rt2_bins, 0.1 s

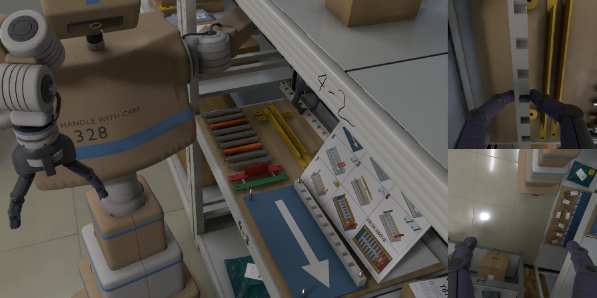R 367 -180 453, 0 0 -100, 0 100 0, 126, tips 0 -74 146, 0 74 147. L -70 691 94, 0 1 -100, -15 -99 -1, 14, tips 0 15 146, 0 -16 146. Base. Camera 996 -203 1046, -68 37 -64, 47 88 0

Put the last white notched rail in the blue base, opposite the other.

0 128 128 128 128 128 128 0 128 128 128 128 128 128 127 118 128 128 128 126 254 128 128 128 128 128 128 128 128 128
